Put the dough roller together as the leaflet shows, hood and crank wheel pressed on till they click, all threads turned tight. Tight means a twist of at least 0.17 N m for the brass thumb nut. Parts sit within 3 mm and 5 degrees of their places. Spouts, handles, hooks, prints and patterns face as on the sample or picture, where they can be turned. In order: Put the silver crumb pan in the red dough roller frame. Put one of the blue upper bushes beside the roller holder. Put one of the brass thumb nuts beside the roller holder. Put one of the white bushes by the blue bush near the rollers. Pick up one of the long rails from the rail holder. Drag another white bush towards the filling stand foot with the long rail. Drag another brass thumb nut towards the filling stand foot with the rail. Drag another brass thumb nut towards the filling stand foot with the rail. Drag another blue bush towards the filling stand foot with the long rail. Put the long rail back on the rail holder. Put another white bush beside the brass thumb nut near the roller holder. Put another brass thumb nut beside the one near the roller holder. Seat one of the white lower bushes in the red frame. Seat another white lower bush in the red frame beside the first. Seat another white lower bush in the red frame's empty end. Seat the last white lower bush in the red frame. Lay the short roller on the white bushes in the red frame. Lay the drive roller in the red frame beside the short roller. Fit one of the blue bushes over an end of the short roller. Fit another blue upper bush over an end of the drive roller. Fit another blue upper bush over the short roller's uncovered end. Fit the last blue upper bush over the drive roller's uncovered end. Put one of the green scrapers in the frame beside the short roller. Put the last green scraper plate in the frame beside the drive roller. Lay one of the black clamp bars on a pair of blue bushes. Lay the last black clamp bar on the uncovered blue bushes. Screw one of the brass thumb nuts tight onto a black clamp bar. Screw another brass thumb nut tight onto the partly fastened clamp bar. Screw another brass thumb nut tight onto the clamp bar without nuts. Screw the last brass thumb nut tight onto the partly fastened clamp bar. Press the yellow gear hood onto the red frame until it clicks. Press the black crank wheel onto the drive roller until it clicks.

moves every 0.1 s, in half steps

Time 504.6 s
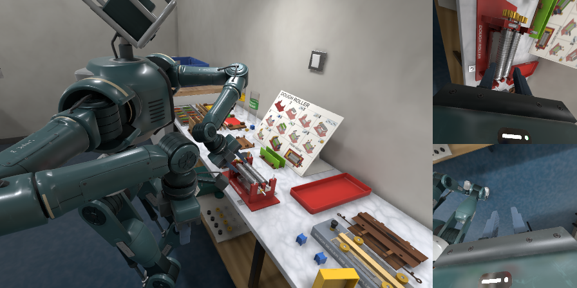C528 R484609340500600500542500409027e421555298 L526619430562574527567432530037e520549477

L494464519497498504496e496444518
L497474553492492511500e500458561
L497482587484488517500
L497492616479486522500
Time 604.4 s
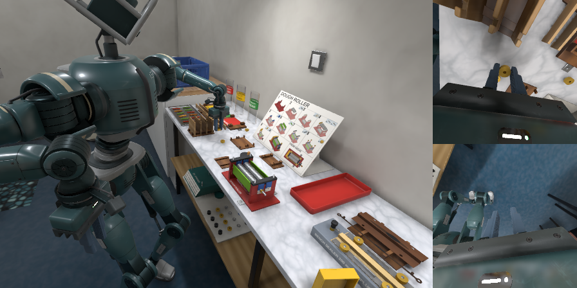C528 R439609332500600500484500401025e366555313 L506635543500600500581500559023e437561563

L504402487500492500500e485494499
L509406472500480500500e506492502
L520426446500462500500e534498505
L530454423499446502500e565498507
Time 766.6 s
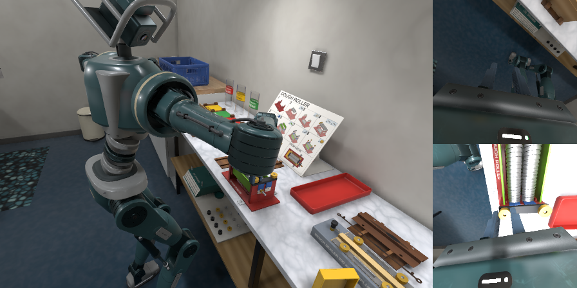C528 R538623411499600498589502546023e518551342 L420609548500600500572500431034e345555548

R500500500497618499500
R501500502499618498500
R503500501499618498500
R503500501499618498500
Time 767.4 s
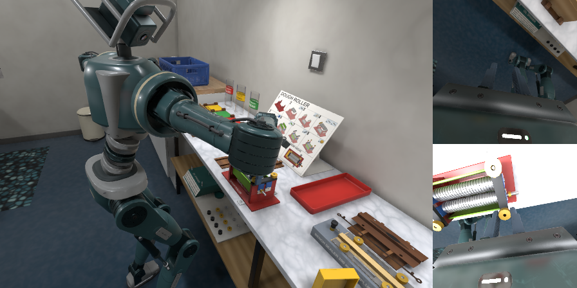C528 R538623411498600498534499406023e518551342 L420609548500600500573500431034e345555548

R503500501496618497500
R502500499497618499500
R502500499497618499500
R502500499497618499500
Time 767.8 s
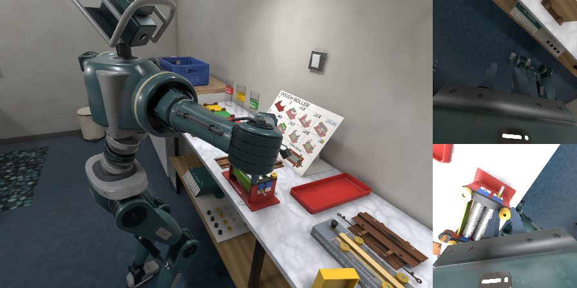C528 R538623411499600499452498412023e518551342 L420609549500600500573500431034e345555548

R502500499497618499500
R502500499496614500500
R502500499496600500500
R502500499497578499510
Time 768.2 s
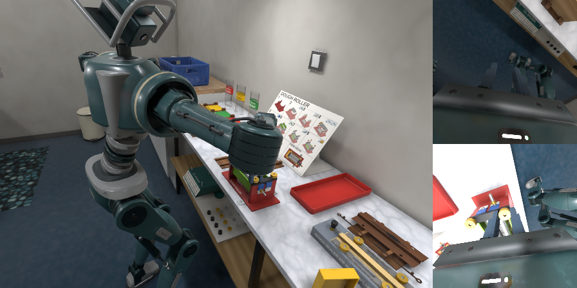C528 R538623411499600498403499474023e518551342 L420609549500600500573500431034e345555548

R502498499498544501500
hold
R500500500
R500502500500494500500
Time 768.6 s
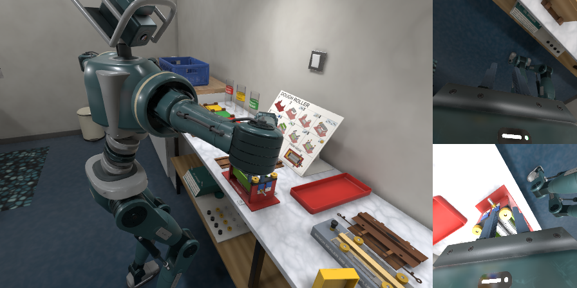C528 R538623411499600498400499494033e519551342 L420609549500600500573500431034e345555548

R500502500500470500500
R500500500500442500500
R500500500503412501500
R500500500503392501500
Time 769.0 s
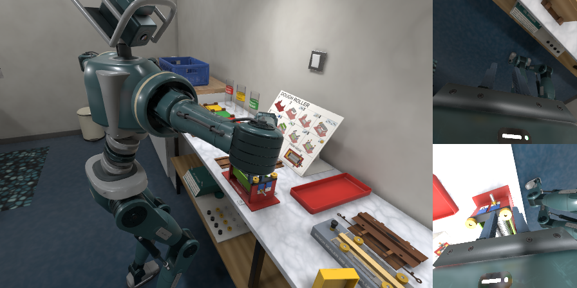C528 R538623411499600498410498457033e519551342 L420609549500600500573500431034e345555548

R499500498503382501500e501508497
R498500501500380500500
R501498502502380499500
R499500498501380502500
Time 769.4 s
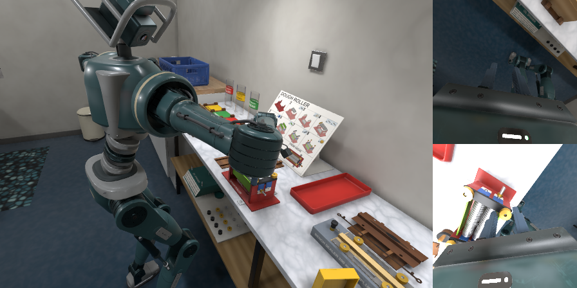C528 R538623411499600498474498404033e518552342 L420609548500600500573500431034e345555548

R499500498501380502500
R500500500503380501500
R500500500503378501500
R500500500503380501500
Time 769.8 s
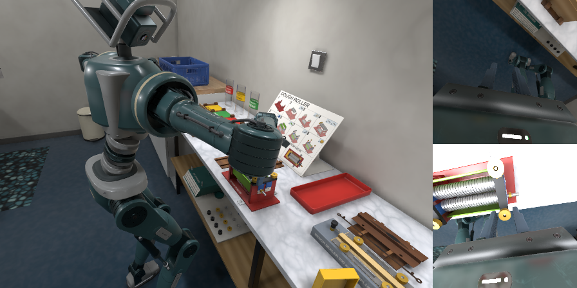C528 R538623411499600498557499418033e518552342 L420609549500600500573500431034e345555548

R500500500502380499500
R500500500502380499500
R500500500501380502500
R500500500501380502500
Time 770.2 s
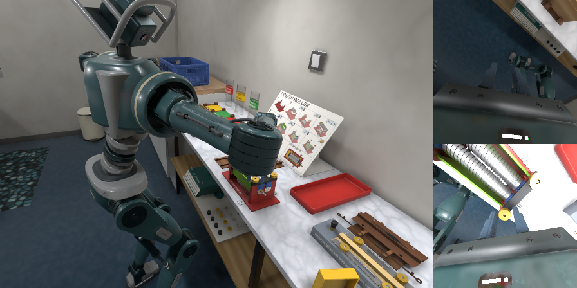C528 R538623411499600498600501491033e518552342 L420609548500600500573500431034e345555548

R500500500501380502500
R500500500503382501500
R500500500503380501500
R500500500503382501500
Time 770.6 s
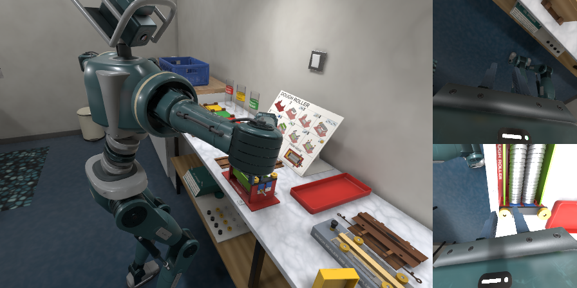C528 R538623411499600498572502570033e518551342 L420609549500600500573500431034e345555548

R500500500500398500500
R500500500500422500467
R500500500500456500500
R500500500500484500500
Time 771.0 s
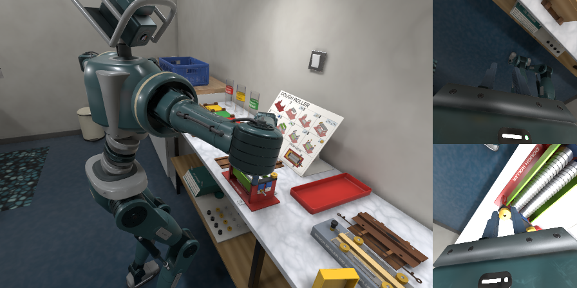C528 R538623411499600498522502597024e518551342 L420609549500600500573500431034e345555548

hold
hold
hold
R500500500500530500500
R500500500500562500500
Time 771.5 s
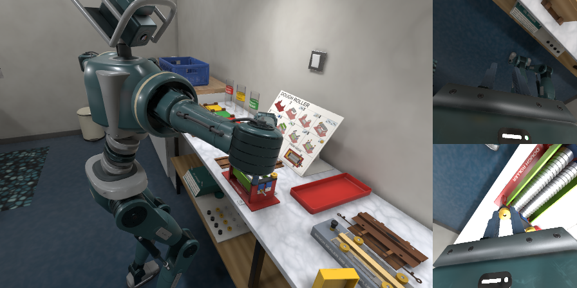C528 R538623411499600498528502596023e518551342 L420609548500600500573500431034e345555548

R500500500500590500500
R500500500497608499500
R500500500497618499500
R500500500497620499500
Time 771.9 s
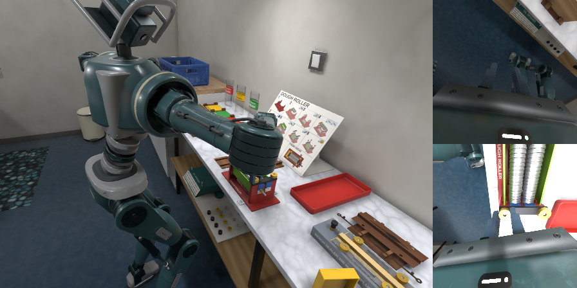C528 R538623411499600498585502552023e518551342 L420609548500600500572500431034e345555548

R501500502500620500500
R501500502499620498500
R502500499499620498500
R502500499497620499500
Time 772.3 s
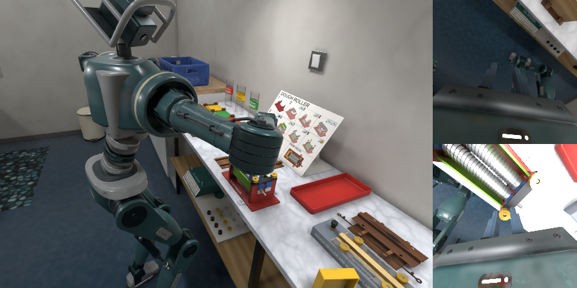C528 R538623411499600498595500468022e518551342 L420609548500600500572500431034e345555548

R502500499497620499500
R502500499497620499500
R502500499497620499500
R502500499497620499500
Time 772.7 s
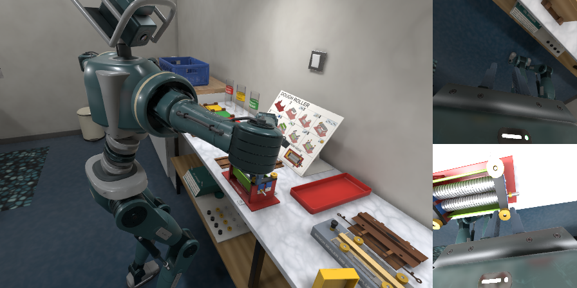C528 R538623411498600499537499407022e518551342 L420609548500600500573500431034e345555548

R502500499496620497500e502508499
R502500499496620497500
R502500499497620499500
R502500499497620499500
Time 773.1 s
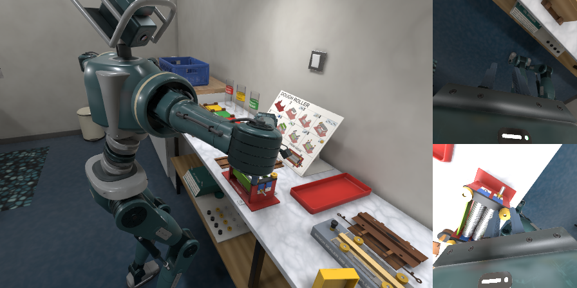C528 R538623411499600499453499412022e518551342 L420609548500600500573500431034e345556548

R502500499496618500500
R502500499496616500500
R502500499498602501500
R502500499498580501511
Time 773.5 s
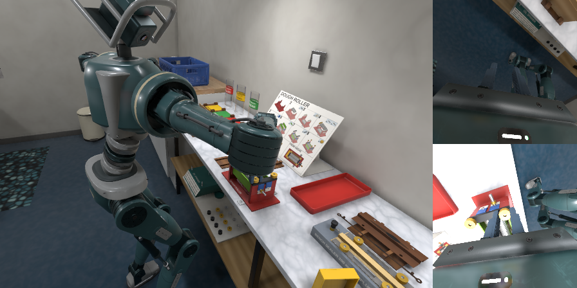C528 R538623411499600498404499473022e518551342 L420609549500600500573500431034e345556548

R502500499498546501500
hold
hold
R498500501500494500500
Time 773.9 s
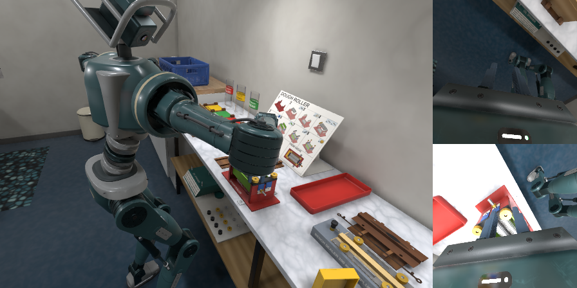C528 R538623411499600498400499493033e518551342 L420609548500600500573500431034e345556548

R498500501500472500500
R500500500500446500500
R500500500501418502500
R500500500503398501500
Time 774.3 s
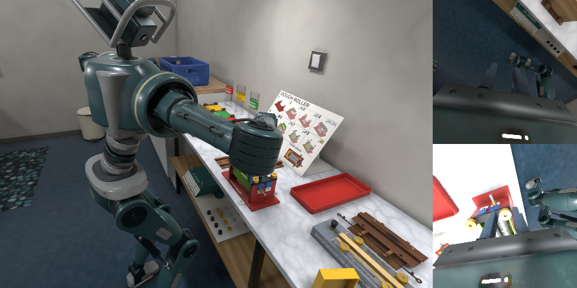C528 R538623411499600498409498458033e519552342 L420609548500600500572500431034e345556548

R500500500503390501500
R500500500502388499500
R500500500500388500500
R500500500501388502500
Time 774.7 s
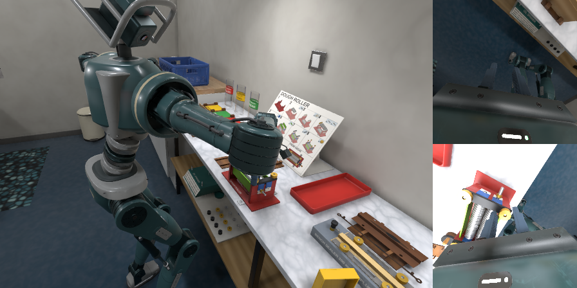C528 R538623411499600498467498406033e518551342 L420609548500600500572500431034e345556548

R500500500503388501500
R500500500503388501500
R500500500502388499500
R500500500501388502500
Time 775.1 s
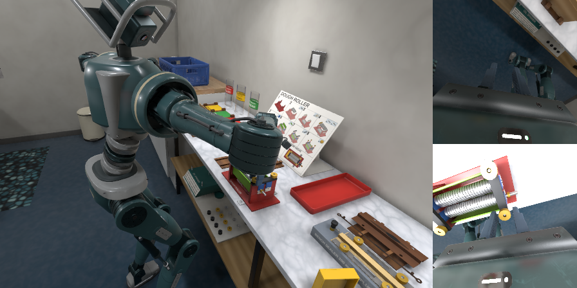C528 R538623411499600498546499411033e518551342 L420609548500600500573500431034e345556548

R500500500501388502500
R500500500503386501500
R500500500503388501500
R500500500502388499500e500506500
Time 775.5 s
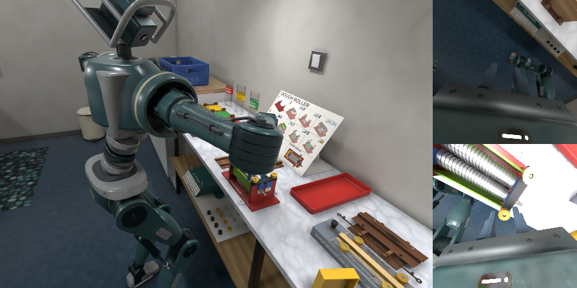C528 R538623411499600498596501472033e518551342 L420609548500600500573500431034e345556548

R500500500500388500500
R500500500501388502500
R500500500501388502500
R500500500503388501500
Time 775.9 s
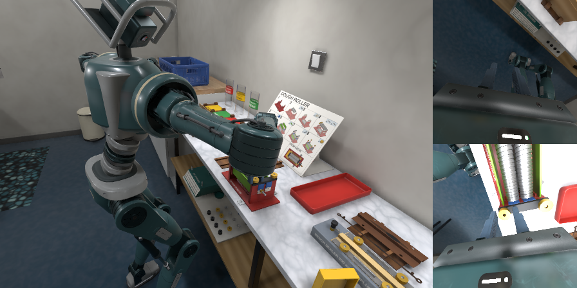C528 R538623411499600498586502550033e519552342 L420609549500600500573500431034e345556548

R500500500503388501500
R500500500501390502500
R500500500500406500500
R500500500502428499467
